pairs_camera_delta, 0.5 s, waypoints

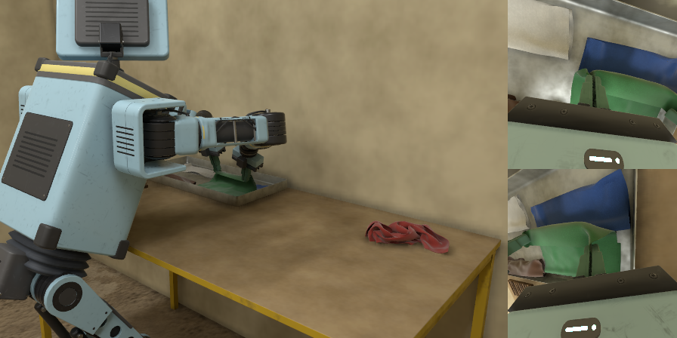R -31 33 1798, -10 76 64, 77 46 -43, 2. L -148 -6 1936, 22 85 48, 76 16 -63, 3. Base. Camera 1366, 1 -97 -26

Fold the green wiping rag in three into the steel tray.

R: position x=+1 y=+2 z=+0 rotation rx=-0.1 ry=+0.2 rz=-0.2 grip=-2 | L: position x=+1 y=-1 z=+1 rotation rx=+0.2 ry=-0.2 rz=+0.1 grip=-3 | base forward=+0 left=+0 turn_left=+0.0
